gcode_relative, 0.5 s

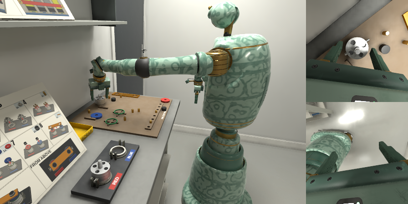R 286 -295 767, 0 0 -100, 28 -96 0, 110. L 694 331 903, 22 -14 -97, -55 -84 0, 73. Base. Camera -87 1119 1331, 43 -81 -39, -88 -48 3

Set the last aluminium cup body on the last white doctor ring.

T2 G91 G1 X0.6 Y0.4 Z-3.4 A0.0 B0.0 C0.0 S32.6
